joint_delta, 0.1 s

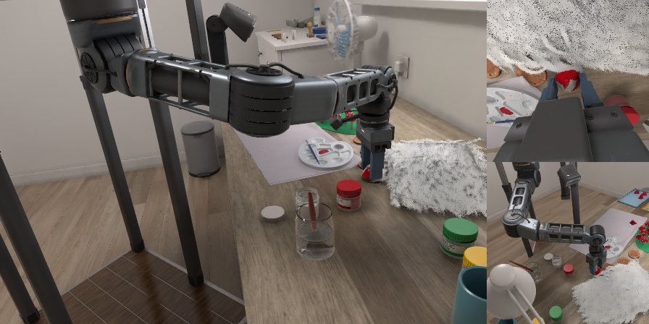R joints 5 83 -97 92 83 -83 44, 759 360 28, -1 1 -100, 70 -72 -1, 45. Torso joints 227. Camera 1074 -457 469, -61 67 -42, 77 63 -11

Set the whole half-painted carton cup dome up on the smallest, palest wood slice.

R500495497498496503499499
